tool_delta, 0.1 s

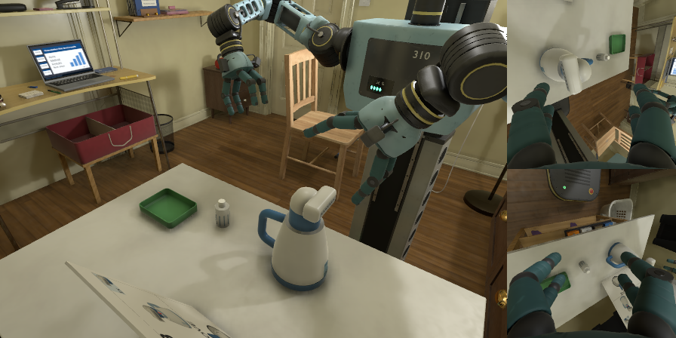R -16 271 774, 27 86 -42, 65 -49 -58, 82, tips 19 -49 131, 19 48 131, -19 48 131, -19 -48 131. L 145 246 431, -47 79 40, -55 -62 56, 112, tips 19 66 131, 19 -66 131, -19 -66 131, -19 66 131. Base. Camera 522, 0 52 85, 100 -1 0

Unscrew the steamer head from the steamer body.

R483539525487498498503t500500500i500502500m500502500r500498500 L495463505485507516500 B500500500
